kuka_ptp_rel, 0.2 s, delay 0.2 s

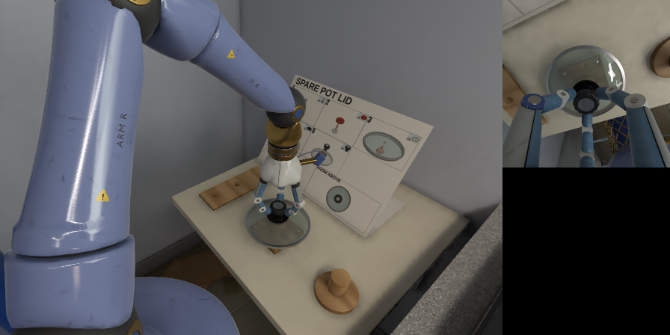R joints -67 34 -39 108 28 47 138, 413 260 912, 0 -1 -100, -57 -82 1, 36, tips 0 -26 145, 23 11 146, -23 15 146. Torso joints 537. Base. Camera 167 -171 1398, 30 74 -60, 92 -38 0

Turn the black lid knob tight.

PTP_REL {A1 -0.38, A2 -0.80, A3 -0.47, A4 -0.05, A5 -0.69, A6 0.78, A7 0.21}
GRIP(61.3)
SET_thumb({thumb_x 0.0, thumb_y -12.8, thumb_z 0.0})
SET_index({index_x 13.6, index_y 9.8, index_z 0.1})
SET_middle({middle_x -10.7, middle_y 6.3, middle_z 0.0})
